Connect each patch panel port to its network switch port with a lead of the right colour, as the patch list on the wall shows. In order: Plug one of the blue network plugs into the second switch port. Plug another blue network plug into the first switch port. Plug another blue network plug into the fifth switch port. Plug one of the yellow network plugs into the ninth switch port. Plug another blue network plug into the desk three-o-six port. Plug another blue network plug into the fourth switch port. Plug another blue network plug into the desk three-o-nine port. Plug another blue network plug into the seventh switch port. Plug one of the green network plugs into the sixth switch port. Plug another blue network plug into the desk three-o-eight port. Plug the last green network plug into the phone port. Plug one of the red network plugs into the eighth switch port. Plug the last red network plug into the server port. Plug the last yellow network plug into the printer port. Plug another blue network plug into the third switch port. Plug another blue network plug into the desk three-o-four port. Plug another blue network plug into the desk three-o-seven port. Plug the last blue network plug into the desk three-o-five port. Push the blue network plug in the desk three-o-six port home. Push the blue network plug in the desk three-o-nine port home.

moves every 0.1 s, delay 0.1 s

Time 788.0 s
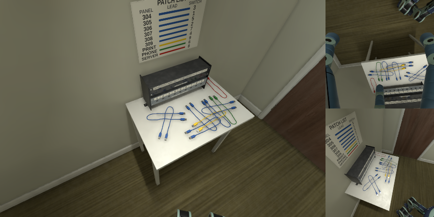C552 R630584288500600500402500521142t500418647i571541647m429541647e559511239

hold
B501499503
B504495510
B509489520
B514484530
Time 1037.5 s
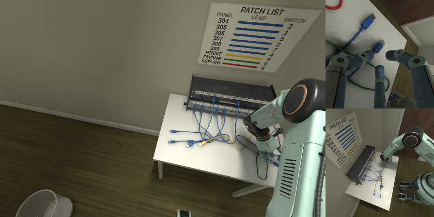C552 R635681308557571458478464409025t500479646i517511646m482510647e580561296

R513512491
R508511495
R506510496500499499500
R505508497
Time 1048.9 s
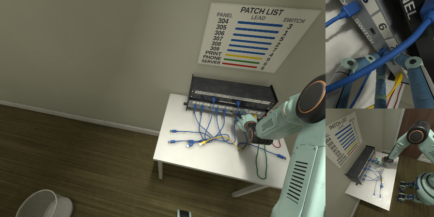C552 R609672368520558579591460506009t500490647i513508646m491506646e580554293

Rm503491500
R502501508t500501501m505492499
Rt500505501m506495499
hold
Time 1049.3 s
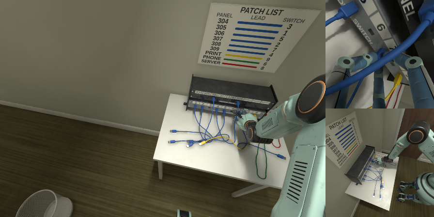C552 R609672368520558579591460506010t500487647i513508646m490502648e580554293

R501501508t500496499i502501500m494507498
R501501505t500490498i505503500m490509497
R500499499t500488497m489510496
R497494489501501500500t500491499m490509498
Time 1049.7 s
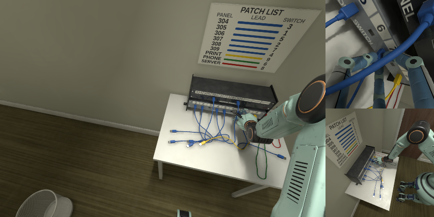C552 R609672368520558579591459506020t500482646i516509646m485508646e580554292

R496487481t500498500i501501500m497502500
R500480474499500500500t500502501m501498502
R506478468498500500500t500503501
R517488465496501501500
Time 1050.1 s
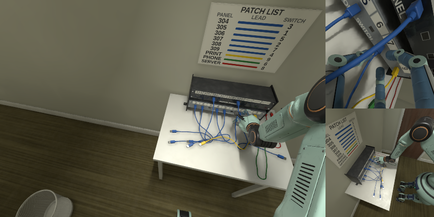C552 R608665359521558579591459506028t500478646i518510646m480512646e580545285

R527502464495501502500
R531512467495501502500
R532517469495501501500
R531519471495501501500
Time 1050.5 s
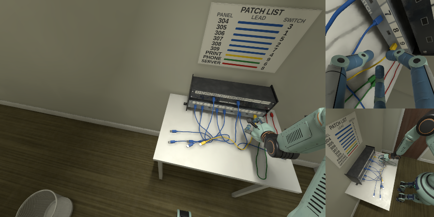C552 R619667344521563575592462507026t500479647i518511646m482510647e588544279

R531520470495501501500
R531519471496501501500
R530518472496501501500
R523515478496500501500
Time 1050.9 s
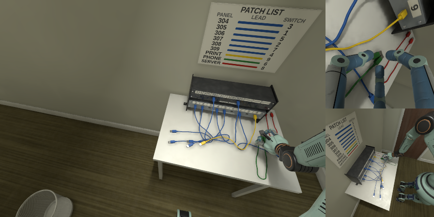C552 R633675331520568570593464508026t500479647i518511646m482510647e600549275

R516511484497500500500
R509505492
hold
R500500500
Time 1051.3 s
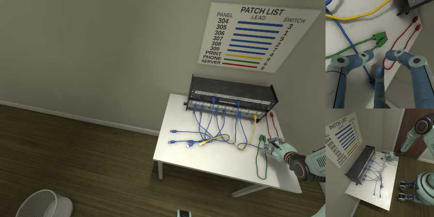C552 R639679325520570568593464509026t500479647i518511646m482510647e603551273

hold
R500501501
R500507505
R499514509
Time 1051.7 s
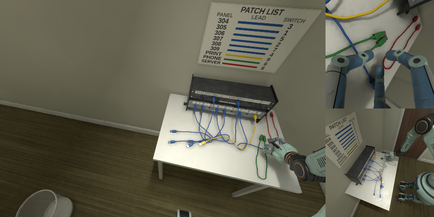C552 R639679326520570568593464509026t500479647i518511646m482510647e603552274

R500516510
R500514509
R500511509
R499506509
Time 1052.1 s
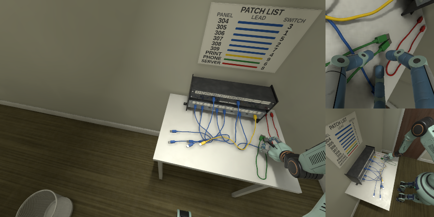C552 R639686330520571568593464509026t500479647i518511646m482510647e604558277

R498502509
R498500509
R500500509
R503500508500501500500
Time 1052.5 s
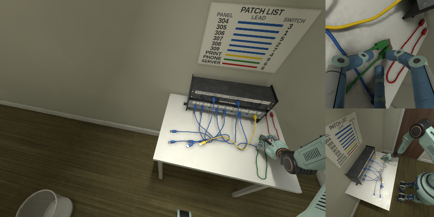C552 R638687334520571568593464509026t500479647i518511646m482510647e603559279

R504500508500502500500
R505500508500502500500
R505500507
R505500506500501500500
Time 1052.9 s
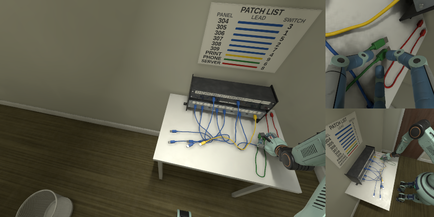C552 R640687337522571567593464507026t500479647i518511646m482510647e603560280

R502500504
R501500502500501500500
R500500500
hold
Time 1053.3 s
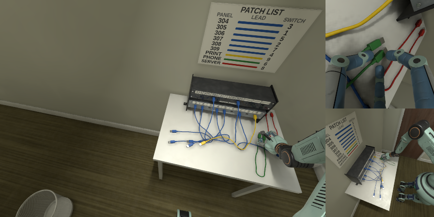C552 R641687339523571567593465506026t500479647i518511646m482510647e603560281

hold
hold
R501500503500501500500
R502500505500502500500
R502500506500502500500
